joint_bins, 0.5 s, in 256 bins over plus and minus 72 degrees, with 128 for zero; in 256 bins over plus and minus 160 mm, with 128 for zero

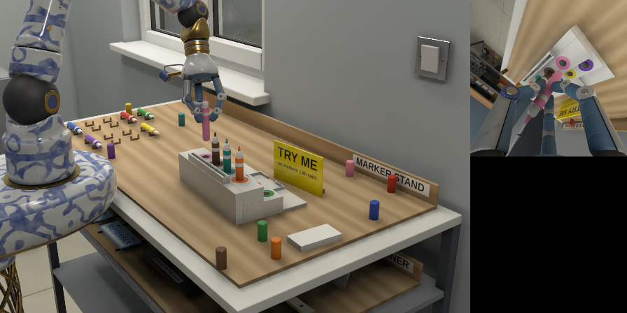R joints -33 21 -34 111 -15 63 -1, 429 -75 182, -17 -43 -89, 97 10 -24, 14, tips 0 -14 146, 11 7 145, -15 9 146. Torso joints 584. Base. Camera -270 -1221 612, 53 77 -37, 82 -57 -2

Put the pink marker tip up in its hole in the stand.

127 133 128 128 127 126 131 0 128 129 128 127 128 128 130 127 127 128 128 128 128
